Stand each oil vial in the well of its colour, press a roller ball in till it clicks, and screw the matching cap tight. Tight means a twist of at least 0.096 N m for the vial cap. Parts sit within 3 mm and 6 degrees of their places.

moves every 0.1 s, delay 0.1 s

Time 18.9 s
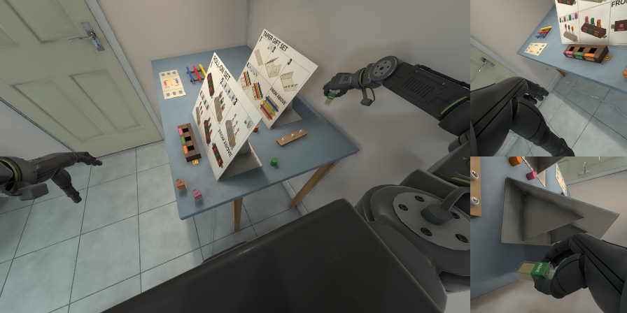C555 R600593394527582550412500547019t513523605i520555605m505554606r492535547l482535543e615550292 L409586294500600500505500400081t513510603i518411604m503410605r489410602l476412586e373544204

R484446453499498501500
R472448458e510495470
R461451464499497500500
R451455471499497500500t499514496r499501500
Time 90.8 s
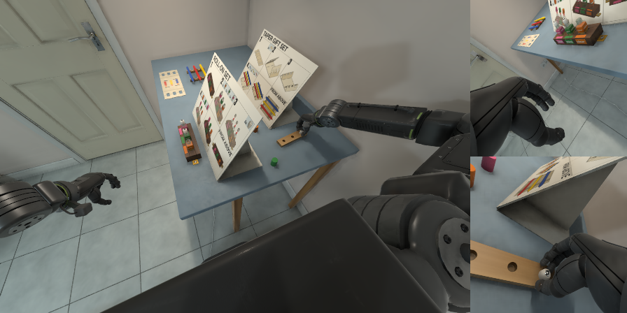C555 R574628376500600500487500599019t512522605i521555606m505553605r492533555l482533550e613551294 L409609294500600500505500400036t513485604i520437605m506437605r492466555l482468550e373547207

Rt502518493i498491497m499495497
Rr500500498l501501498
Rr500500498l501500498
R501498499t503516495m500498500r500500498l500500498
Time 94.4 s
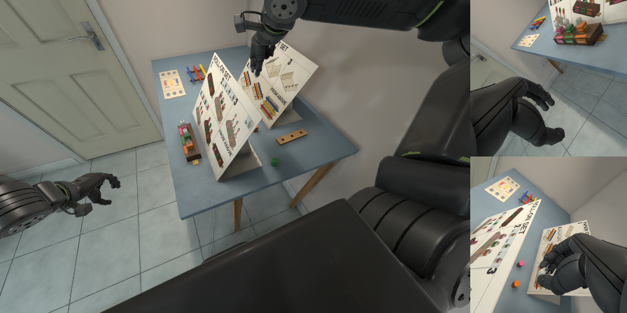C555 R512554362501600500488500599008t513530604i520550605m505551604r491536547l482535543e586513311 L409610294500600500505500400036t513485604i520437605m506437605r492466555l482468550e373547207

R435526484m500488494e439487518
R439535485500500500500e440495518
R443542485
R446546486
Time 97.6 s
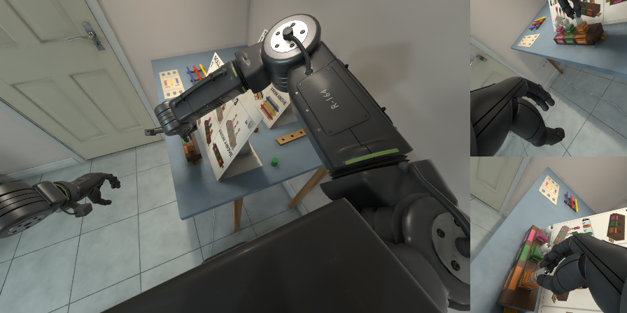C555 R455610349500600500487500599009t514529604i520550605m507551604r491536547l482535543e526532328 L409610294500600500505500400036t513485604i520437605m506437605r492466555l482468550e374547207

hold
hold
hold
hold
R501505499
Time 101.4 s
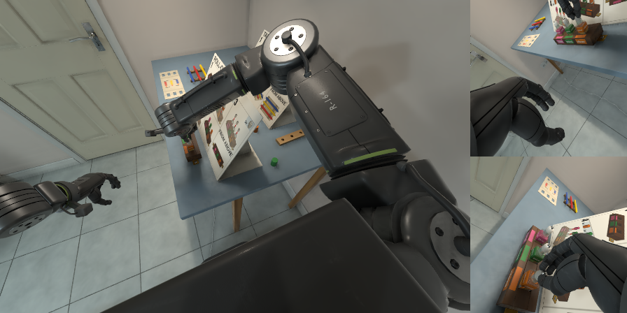C555 R454611350500600501487499599006t513530603i520547605m505549605r491534552l483533547e526534329 L409610294500600500505500400036t513485604i520437605m506437605r492466555l482468550e373547208

Rr500501500l500501500
Rr500500501
R501507499t500504499m500497499
R501503499t500501500i500499500m500499500
R501497499t500499500i500501500m500501500r500500499
R502490499e501492498
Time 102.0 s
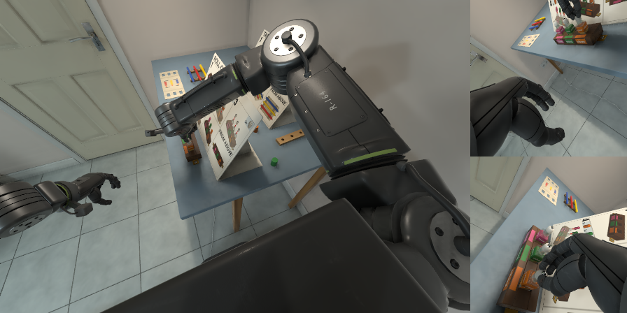C555 R454610350500600501487499599007t513529603i520548605m505549605r492534552l482534547e526534329 L409610294500600500505500400036t513485604i520437605m506437605r492466555l482468550e373547208

R502484499t500499500
R502480499
R502480498i500503500m500502500r500500502l500500501
R501484499t500499501m500503500
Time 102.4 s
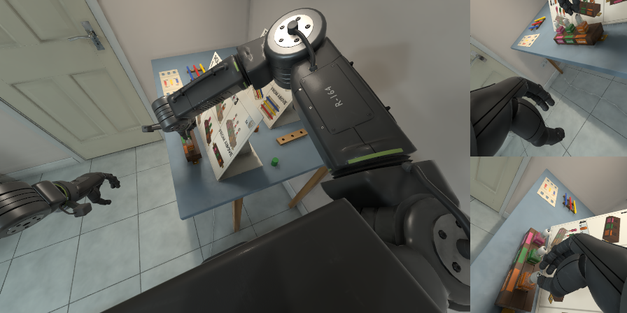C555 R455605349500600500487500599008t513528603i520549605m505550605r492534551l482534547e527530328 L409609294500600500505500400036t513485604i520437605m506437605r492466555l482468550e374547207

R501489500t500498501i500503500r500500503
R501494500l500500501
Rr500500502l500500501
Rl500500501
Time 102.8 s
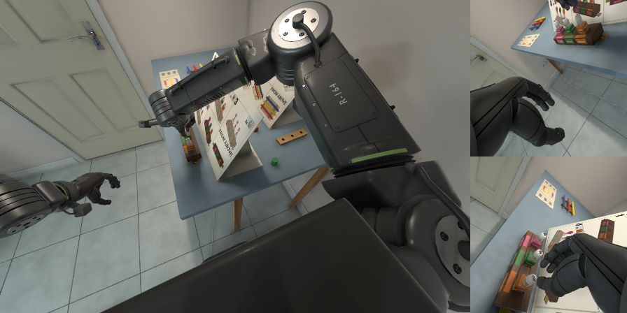C555 R455602349500600500487500599013t513527604i520552605m505553605r492534554l482534548e528528327 L409609294500600500505500400036t513485604i520437605m506437605r492466555l482468550e374547207

Rr500500501l500500501
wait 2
R508487502500496500500t500493500i500507500m500506500l501499501
R516473504500492500500t500488500i500512500m500512500
R528459508500489500500t500488500i500512500m500512500e541475499
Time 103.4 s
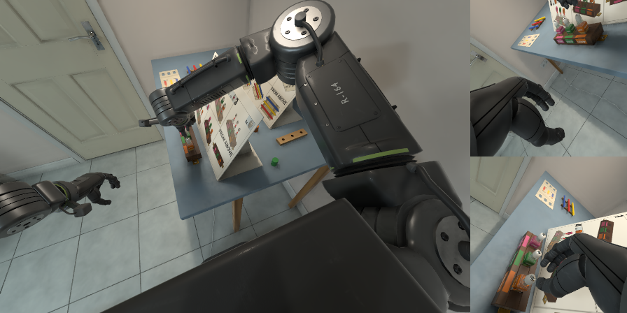C555 R456600349500600500485500599020t513523604i520555605m505556605r492534555l482533550e529528327 L409609294500600500505500400036t513485604i520437605m506437605r492466555l482468550e374547207

R538451510501488500500e552473497
R545448512501488501500e560474494
R549447513501488501500e564479491
R551449514500488500500
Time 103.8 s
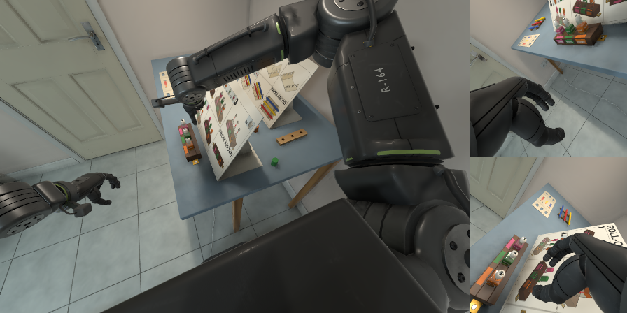C555 R467585353500600502472498596039t512514604i520565605m505566605r492534555l482533550e544520327 L409609294500600500505500400036t513485604i520437605m506437605r492466555l482468550e373547207

R553450514500489500500
R555452515500488500500
R557454515500488500500
R559456515500486501500e560506478
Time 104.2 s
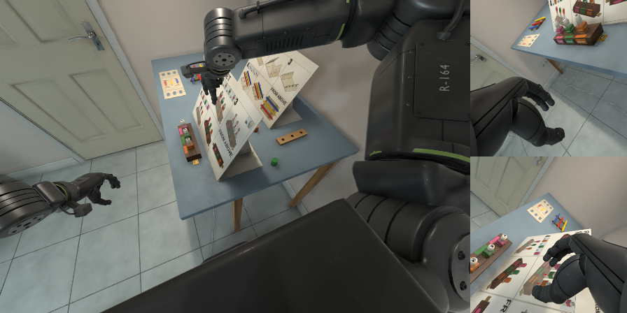C555 R484569358499600502460498592040t512513604i520565605m505566605r492534555l482533550e566516322 L409609294500600500505500400036t513485604i520437605m506437605r492466555l482468550e373547207

R561460514500485501500
R564469511500482501500
R567482507500480501500
R566502498500479501500
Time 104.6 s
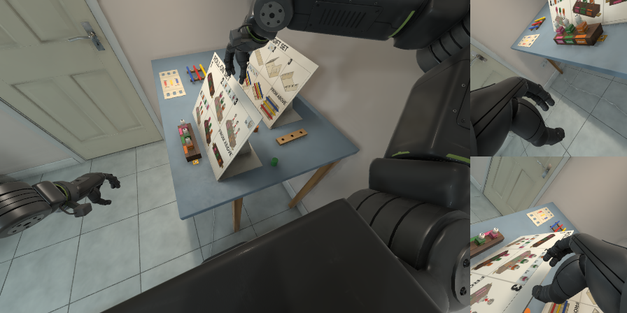C555 R503557362497600502444497583040t512513604i520565605m505566605r492534555l482533550e586519315 L409609294500600500505500400036t513485604i520437605m506437605r492466555l482468550e373547207

R561522489500479501500
R552540480500481500500
R542550473499483499500
R533557469499485499500
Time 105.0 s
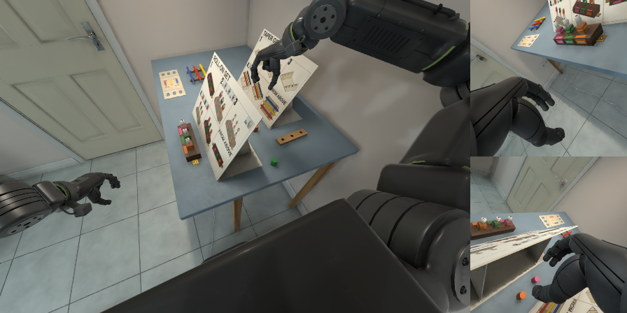C555 R522564359496600502427496568040t512513604i520565605m505566605r492534555l482533550e603533306 L409609294500600500505500400036t513485604i520437605m506437605r492466555l482468550e373547207

R527560467499487498500
R523561467499489498500
R520562466499489498500
R518562467499490499500
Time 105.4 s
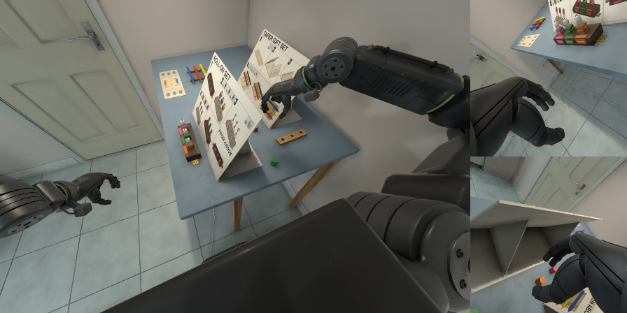C555 R531583349497600501418497557040t512513604i520565605m505566605r492534555l482533550e612546296 L409609294500600500505500400036t513485604i520437605m506437605r492466555l482468550e373547207

R516563467499489499500
R515563470500490499500
R513561472500490498500
R510554478500490499500
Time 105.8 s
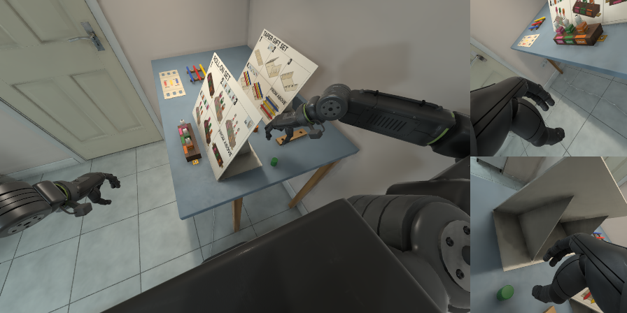C555 R536604339498600500411499546040t512513604i520565605m505566605r492534555l482533550e617553286 L409609294500600500505500400036t513485604i520437605m506437605r492466555l482468550e373547207

R507544484500491499500
R504528491
hold
hold
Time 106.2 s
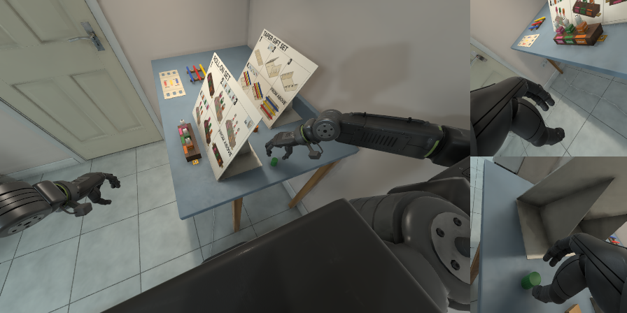C555 R539618334499600500408499538040t512513604i520565605m505566605r492534555l482533550e618554284 L409609294500600500505500400036t513485604i520437605m506437605r492466555l482468550e373547207

R500500499
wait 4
R499499499
hold
hold
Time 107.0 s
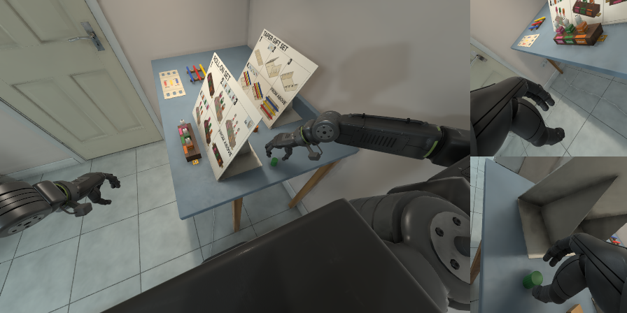C555 R539618334500600500407500538040t512513604i520565605m505566605r492534555l482533550e618554284 L409609294500600500505500400036t513485604i520437605m506437605r492466555l482468550e373547207

hold
R500509501t500503500i500497500m500498500
R500518503t500505500i500498500m500499500
R500525503t501515498i499493500m500494499r500500499l500500499
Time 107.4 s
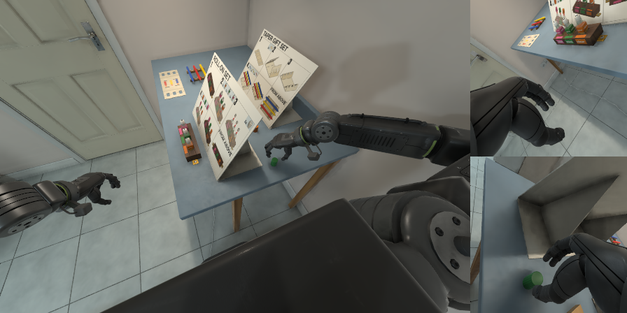C555 R538620335499600500408499538037t513515604i520564605m505565605r492534555l482533550e618554285 L409609294500600500505500400036t513485604i520437605m506437605r492466555l482468550e373547207

R500525501t500501500i500500501m500499500r500500501l500501500
R500517499t501509498i500495499m500494499r500500499l500500499
R500509498t500494501i500501500m500500501r500500501l500500501
Rt500495501i500501500
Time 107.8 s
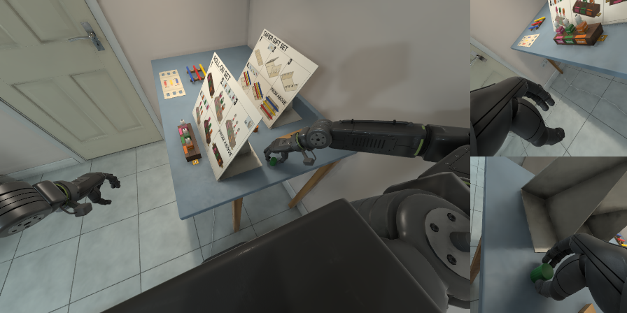C555 R538627335499600500407500538024t513523603i520560605m505561604r492534555l482533549e616553289 L409609294500600500505500400036t513485604i520437605m506437605r492466555l482468550e373547207

hold
hold
R500499500500500499500t500503500i500497500m500497500
Rt500506500i500495500m500495500
R500499500i500495500m500495500
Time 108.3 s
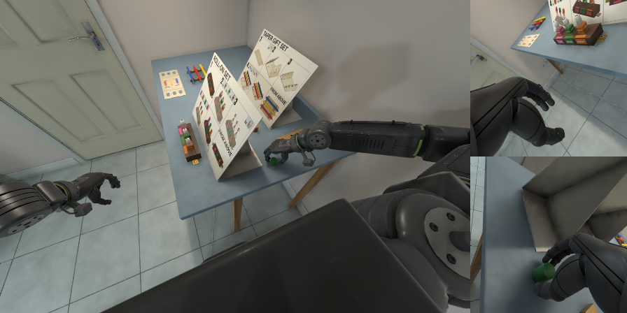C555 R538628335500600500408500538031t513518605i520561605m505561605r492534556l482533550e616553289 L409609294500600500505500400036t513485604i520437605m506437605r492466555l482468550e373547207

Rt500505500i500495500m500495500
Rt500504500i500495500m500495500
Rt500502500i500494500m500495500
Rt500503499i500498499m500499499
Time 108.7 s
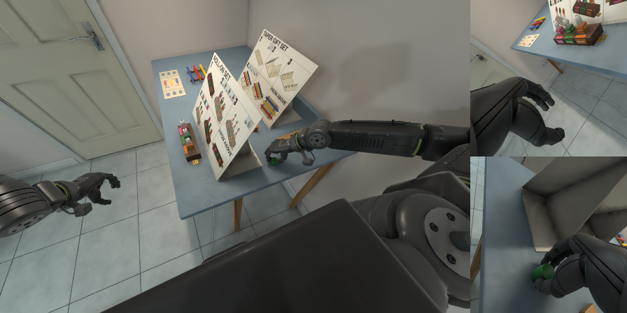C555 R538627335500600500408500538020t513523605i520556606m505555606r492534556l482533550e616553290 L409609294500600500505500400036t513485604i520437605m506437605r492466555l482468550e373547207

Rt501510497i499497498m500497498r500500498l500500498
R500497499t501516495i499495498m500495497
R500495499i499494498m500494497r500500497l501500498
R500492499i499492498m500493498l501501498
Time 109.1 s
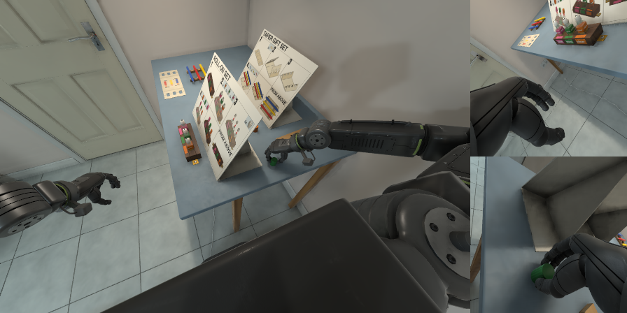C555 R538627335500600500408500538018t513524604i520555605m505555605r492534554l482533549e616553289 L409609294500600500505500400036t513485604i520437605m506437605r492466555l482468550e373547207

R501491499r500500498
R501487499r500500498l500500498
R500485499m500493497r500500498l500500498
R500487499
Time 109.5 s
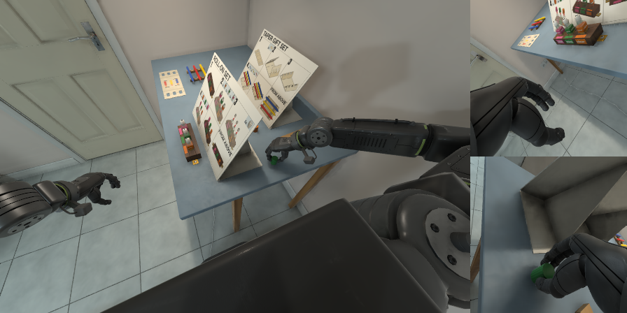C555 R538625335500600500408500538017t513525604i520554605m505554605r492534552l482534547e616553288 L409609294500600500505500400036t513485604i520437605m506437605r492466555l482468550e373547207

Rr500500498l500500498
hold
hold
Ri499493498r500501498l500501499
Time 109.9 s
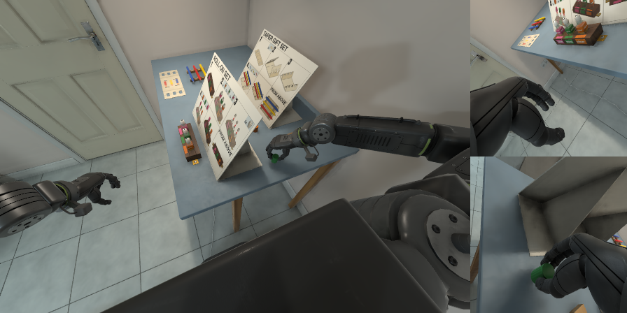C555 R538622335500600500408500538017t513525604i520554605m505554605r492534550l482533544e617553287 L409609294500600500505500400036t513485604i520437605m506437605r492466555l482468550e373547207

hold
R500492499
R500479499
R500464499r499501499l500501499
R500451499
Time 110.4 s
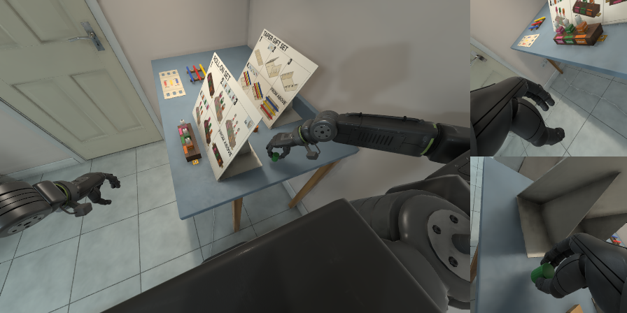C555 R538618335500600500408500538017t513525604i520554605m505554605r492535548l482534544e617553286 L409609294500600500505500400036t513485604i520437605m506437605r492466555l482468550e373547207

R500448499
R500453499
R500465499
R500480499
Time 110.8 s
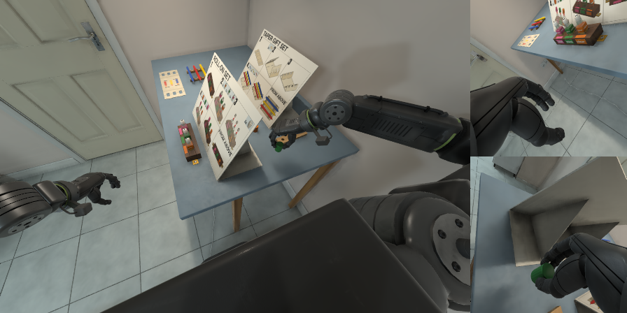C555 R538602336500600500408500538017t513525604i520554605m505554605r491536547l482535543e619553283 L409609294500600500505500400036t513485604i520437605m506437605r492466555l482468550e373547207

hold
hold
hold
hold
R500497499e500494501 L500497499e500497500
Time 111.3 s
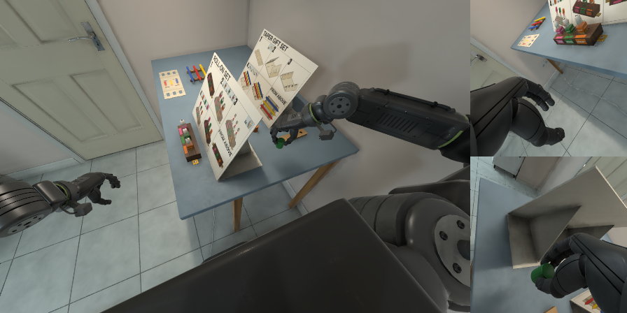C555 R538599336500600500408500538017t513525604i520554605m505554605r491536547l482535543e619553283 L409609294500600500505500400036t513485604i520437605m506437605r492466555l482468550e373547207

R500492499e500490501 L500492499e500492500
R500486499e500484501 L500486499e500486500
R500480499e500480500 L500480499e500481500
R500473499e500476500 L500473499e500476500
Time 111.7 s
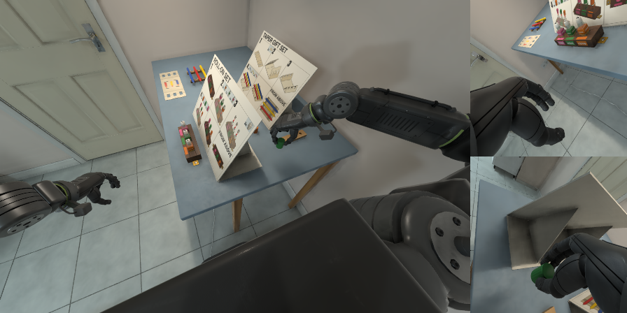C555 R538599335500600500408500538017t513525604i520554605m505554605r491536547l482535543e619553283 L408609294500600500505500400036t513485604i520437605m506437605r492466555l482468550e373547207

R501467499e500473500 L500468499e500472499
R501467499e500471500 L500467499e500471499
R501468499e500471500 L500468499e500471500
R500470499e500471501 L501470499e500471500
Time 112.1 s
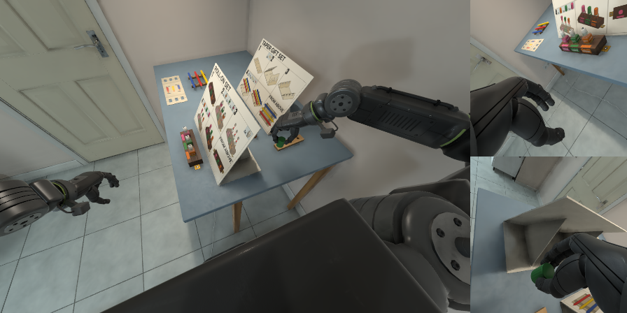C555 R538598336500600500408500538017t513525604i520554605m505554605r491536547l482535543e619554283 L408608294500600500505500400036t513485604i520437605m506437605r492466555l482468550e373548207

R500472499e500473501 L501473499e500472501
R500476499e500475501 L501476499e500475501
R500479498e500478500 L500479499e499478501
R500476499e500477501 L500476499e500477500
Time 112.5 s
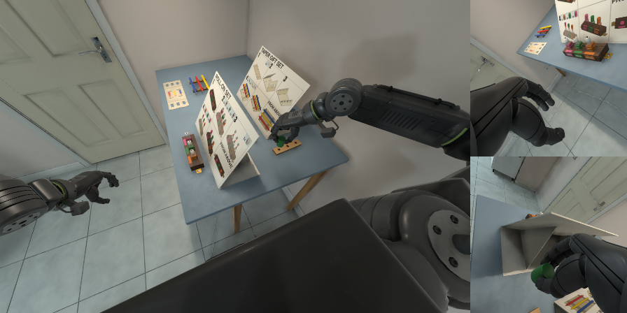C555 R538597336500600500408500538017t513525604i520554605m505554605r491536547l482535543e619553283 L409607294500600500505500400036t513485604i520437605m506437605r492466555l482468550e373547207

R500475499e500477501 L500475499e500477500
R500477499e500478501 L500477499e499477501
R500478499e500477501 L500478499e500477500
R500477499e500477500 L500478499e500477500
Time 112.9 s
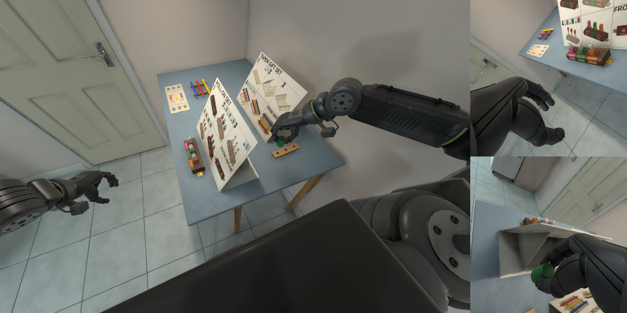C555 R538597335500600500408500538017t513525604i520554605m505554605r491536547l482535543e619553283 L409607294500600500505500400036t513485604i520437605m506437605r492466555l482468550e373547207

R500478499e500477500 L500478499e500478500
R500477499e500478500 L500477498e500478500
R500478498e500477500 L500477498e500477500
R501475499e500475500 L500475499e500475500
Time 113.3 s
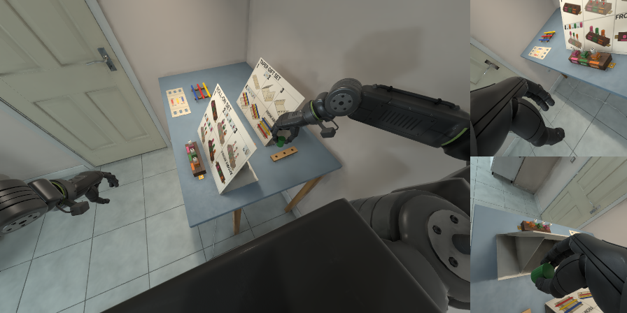C555 R538597335500600500408500538017t513525604i520554605m505554605r491536547l482535543e619553283 L409607294500600500505500400036t513485604i520437605m506437605r492466555l482468550e373547207

R501474499e500475500 L500475499e500475501
R501475499e500475500 L500475499e500475501
R500475499e500475501 L501475499e500475501
R500475499e500475501 L501475499e500476501
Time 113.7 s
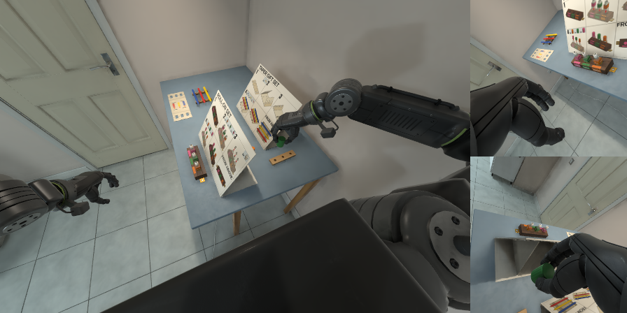C555 R538597336500600500408500538017t513525604i520554605m505554605r491536547l482535543e619553283 L408608294500600500505500400036t513485604i520437605m506437605r492466555l482468550e373547207

R500476498e500477501 L501476499e499476501
R500476499e500477501 L500476499e500477500
R500478498e500478501 L500478499e499477501
R500482499e500477501 L500482499e500478502
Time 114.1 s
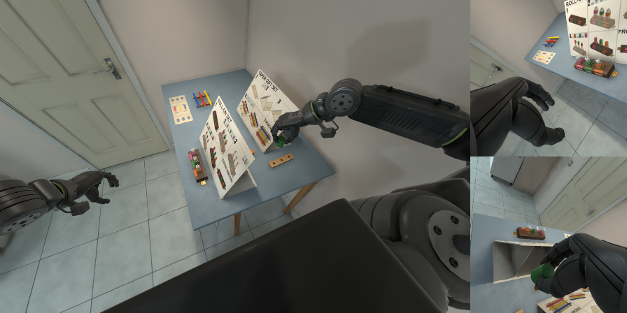C555 R538597335500600500408500538017t513525604i520554605m505554605r491536547l482535543e619553283 L409607294500600500505500400036t513485604i520437605m506437605r492466555l482468550e373547207

R500488499e500483501 L500489499e499483502
hold
hold
L500498499
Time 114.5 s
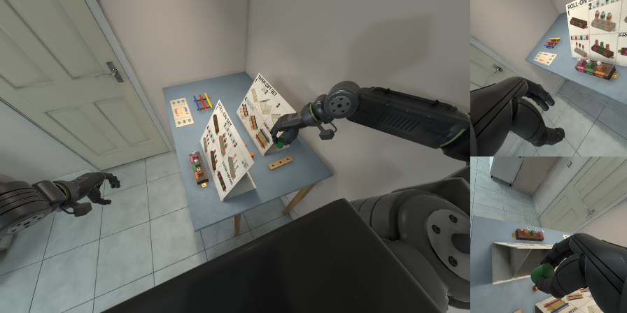C555 R538599336500600500408500538017t513525604i520554605m505554605r491536547l482535543e619552283 L408609294500600500505500400036t513485604i520437605m506437605r492466555l482468550e373546207

hold
hold
hold
hold
B500505498
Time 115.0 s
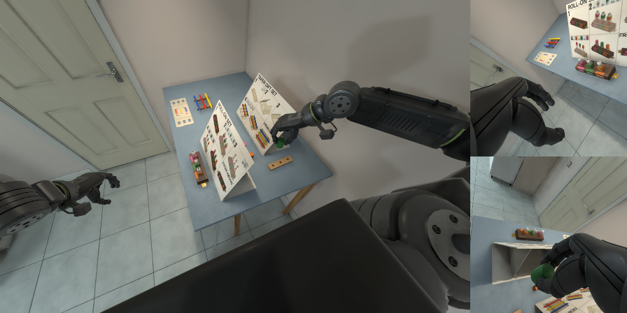C555 R538599336500600500408500538017t513525604i520554605m505554605r491536547l482535543e619552283 L408609294500600500505500400036t513485604i520437605m506437605r492466555l482468550e373546207

B500514494
B500525488
B500535484
B500544480
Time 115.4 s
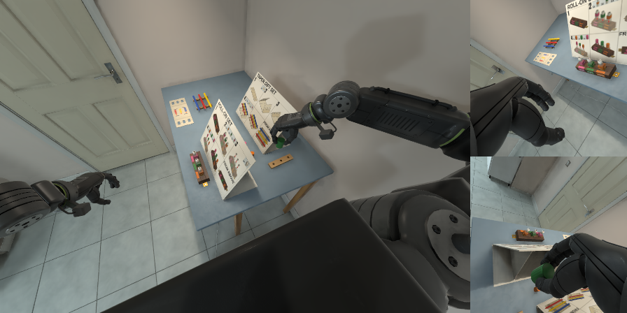C555 R537599335500600500408500538017t513525604i520554605m505554605r491536547l482535543e618552283 L408609294499600500505500400036t513485604i520437605m506437605r492466555l482468550e373546206

B500552477
B500558473
B501563471
B501565470
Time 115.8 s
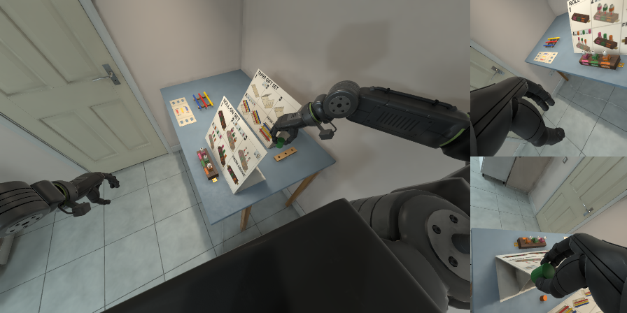C555 R538598336500600500408500538017t513525604i520554605m505554605r491536547l482535543e621552286 L408609294500600500505500400036t513485604i520437605m506437605r492466555l482468550e376546207

B501566470
B501566470
B501564471
B500559473
